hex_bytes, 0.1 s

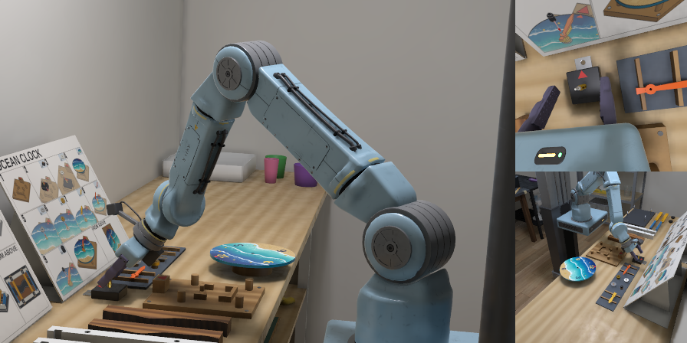R -258 491 1644, -63 77 10, 18 2 98, 66. Base. Camera 534, 1 17 99, 100 -5 0

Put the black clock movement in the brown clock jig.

7D07F183D800800800155800800800
